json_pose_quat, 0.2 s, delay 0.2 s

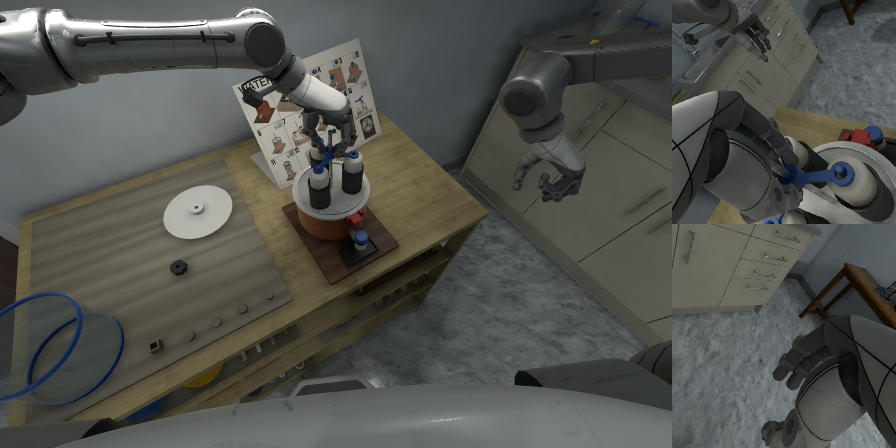R 490 -466 205, 0 0 -100, -51 -86 0, 42, tips 14 22 134, 26 79 135, 7 80 135, -11 44 71. L 594 -43 261, 3 -4 -100, 18 98 -3, 15, tips 16 -34 134, 25 -66 135, 6 -64 135, -11 -46 60. Base. Head -6 56. Camera 128 -9 668, 56 -6 -83, -10 -100 0
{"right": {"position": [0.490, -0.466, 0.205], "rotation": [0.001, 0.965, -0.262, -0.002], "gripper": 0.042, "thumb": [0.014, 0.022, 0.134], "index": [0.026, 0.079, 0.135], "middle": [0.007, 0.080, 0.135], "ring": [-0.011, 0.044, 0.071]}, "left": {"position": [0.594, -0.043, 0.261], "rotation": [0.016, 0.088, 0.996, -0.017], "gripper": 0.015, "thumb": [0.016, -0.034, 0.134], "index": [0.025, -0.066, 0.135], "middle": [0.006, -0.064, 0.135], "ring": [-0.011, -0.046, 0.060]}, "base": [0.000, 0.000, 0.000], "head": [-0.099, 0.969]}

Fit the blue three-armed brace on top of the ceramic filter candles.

{"right": {"thumb": [0.014, 0.021, 0.134], "middle": [0.006, 0.080, 0.135]}, "left": {"position": [0.594, -0.043, 0.260], "gripper": 0.024, "thumb": [0.015, -0.028, 0.134], "index": [0.026, -0.071, 0.135], "middle": [0.006, -0.070, 0.135], "ring": [-0.011, -0.046, 0.061]}, "head": [-0.100, 0.967]}
